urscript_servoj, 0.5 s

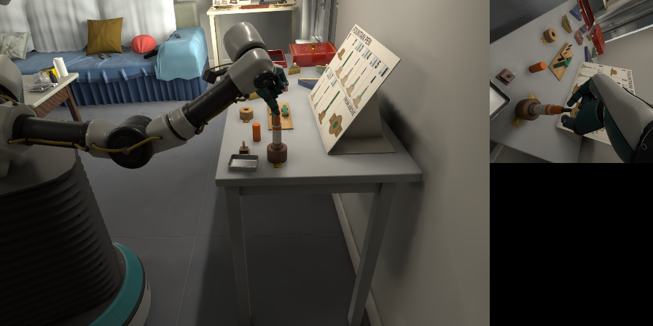R joints 89 30 50 -135 94 100, 729 -345 159, 36 -20 -91, 48 88 0, 9, tips 15 29 124, 16 62 125, 6 43 74, -10 40 66, -22 39 60. Torso joints 125. Base. Camera 330 -1005 506, 34 76 -56, 89 -45 -6
servoj([1.5532, 0.5217, 0.8663, -2.3560, 1.6435, 1.7369])
rq_move(232)
set_thumb([0.015, 0.029, 0.124])
set_index([0.016, 0.062, 0.125])
set_middle([0.006, 0.043, 0.074])
set_ring([-0.010, 0.040, 0.066])
set_little([-0.022, 0.039, 0.060])
set_torso([0.125])
set_base([0.000, 0.000, 0.0000])

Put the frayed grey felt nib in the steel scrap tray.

servoj([1.5452, 0.5216, 0.8671, -2.3529, 1.6366, 1.7348])
rq_move(251)
set_thumb([0.015, 0.034, 0.124])
set_index([0.016, 0.057, 0.126])
set_middle([0.006, 0.044, 0.074])
set_little([-0.021, 0.039, 0.060])
set_base([0.000, 0.000, 0.0005])
